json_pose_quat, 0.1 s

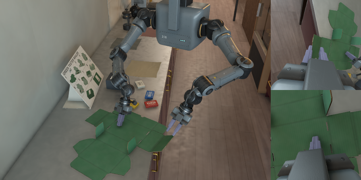R 650 -62 20, 47 -2 -88, -3 -100 0, 0. L 658 282 128, 46 -29 -84, -2 -95 32, 26. Base. Camera 1597 727 1063, -68 -48 -55, -55 83 -4
{"right": {"position": [0.650, -0.062, 0.020], "rotation": [0.005, 0.970, -0.013, 0.242], "gripper": 0.000}, "left": {"position": [0.658, 0.282, 0.128], "rotation": [0.161, 0.958, 0.031, 0.236], "gripper": 0.026}, "base": [0.000, 0.000, 0.000]}

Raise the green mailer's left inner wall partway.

{"right": {"position": [0.649, -0.062, 0.009], "rotation": [0.004, 0.970, -0.013, 0.241]}, "left": {"position": [0.657, 0.284, 0.127], "rotation": [0.186, 0.953, 0.036, 0.237], "gripper": 0.056}}
